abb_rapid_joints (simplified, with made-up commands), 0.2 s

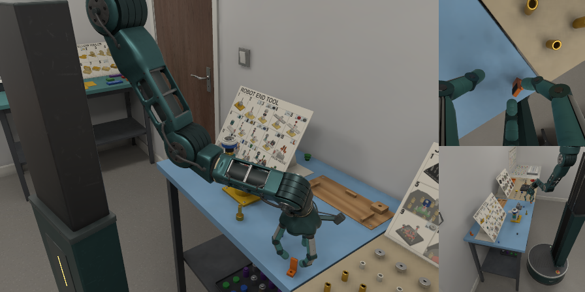R joints 76 24 63 40 -84 93, 251 -408 900, 0 0 -100, -99 -13 0, 55, tips 0 -56 152, 23 13 153, -22 13 152. Torso joints 844. Base. Camera -352 -721 1529, 65 62 -44, 69 -73 -2
MoveAbsJ [76.4,24.0,62.7,40.0,-83.7,92.7], v10, fine, tool0;
g_MoveTo 55.2;
Set_thumb [0.0,-55.7,152.3];
Set_index [22.6,13.1,152.6];
Set_middle [-22.4,13.0,152.4];
Set_torso [843.7];
Set_base [0.0,0.0,0.0];

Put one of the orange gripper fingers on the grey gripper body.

MoveAbsJ [76.4,24.3,60.0,40.2,-81.7,91.1], v60, fine, tool0;
g_MoveTo 55.5;
Set_thumb [0.0,-55.4,152.3];
Set_index [22.5,12.6,152.5];
Set_middle [-22.7,13.0,152.3];
Set_base [-0.1,0.0,0.0];
